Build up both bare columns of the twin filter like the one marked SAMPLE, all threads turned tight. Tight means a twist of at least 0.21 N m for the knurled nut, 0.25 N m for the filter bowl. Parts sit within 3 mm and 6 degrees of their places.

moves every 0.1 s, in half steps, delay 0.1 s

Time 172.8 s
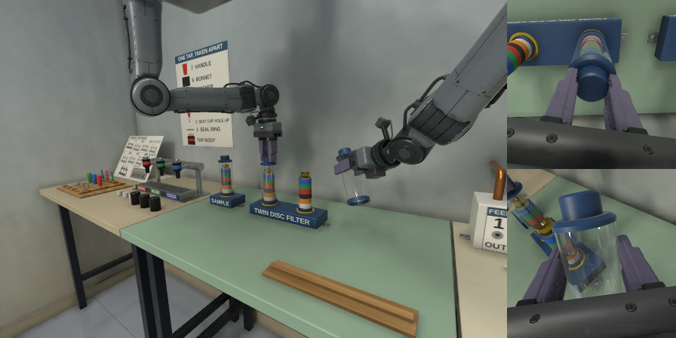C511 R565537425466537586594514531057e594449318 L512536463500600500453500588032e432483421

R472454479533488508500 L500500500501608502500
R470452480533488508500 L500500500501606502500
R472452479533488508500 L500500500501606502500
R473454478533488508500 L500498500501608502500
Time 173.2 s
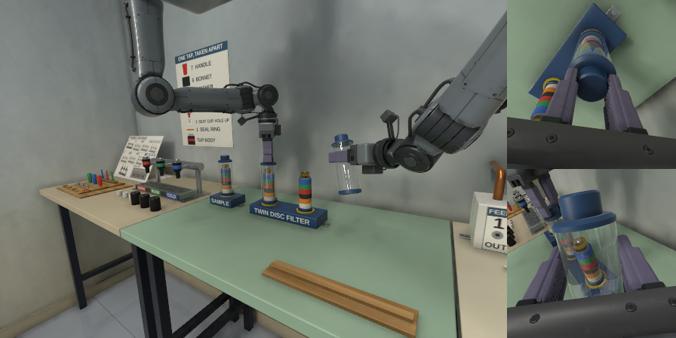C511 R558526420456512589590509543057e592449315 L512536462500600500533500594032e435482418

R472454476533488508500 L498498501500608500500
R472456479532488506500 L498498501500608500500
R476462481528490504500 L500498500500608500500
R481470484521492504500 L501498502500606500500
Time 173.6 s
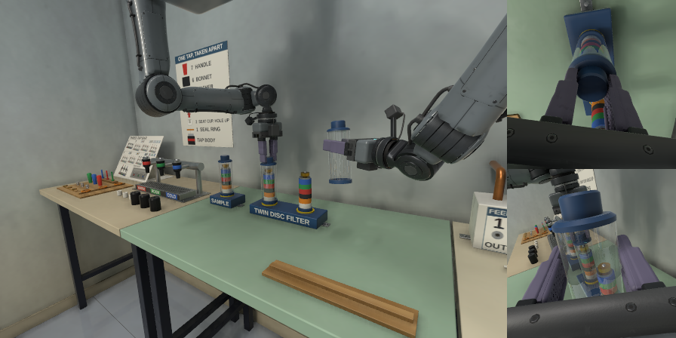C511 R552516415448489585585502552057e590451315 L512536462500600500593500538032e441482416

R487478490515494504500 L501498502500606500500
R495488496 L501498502500606500500
L501498502500600500514e513498498
R500500500 L501498502500566500500
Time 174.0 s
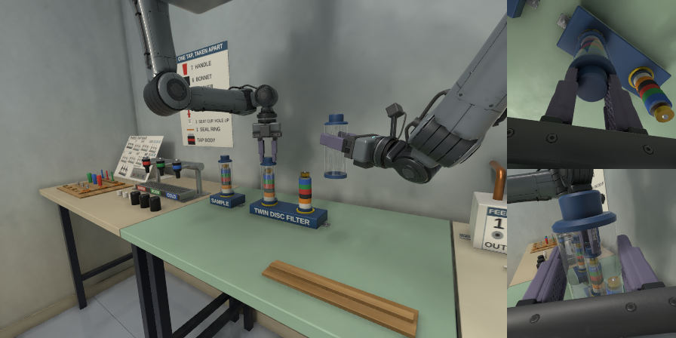C511 R551513413446483583584500554057e589452315 L512536462500600500591500459032e445482415

L501498502500530500500
hold
hold
hold
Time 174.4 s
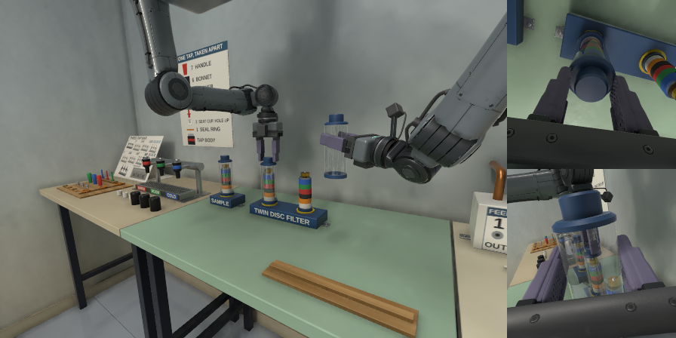C511 R551514413446483583584500554057e589452315 L512536463500600500585500447046e446482415

L500502500500500500500
hold
hold
hold
L500500500500454500500
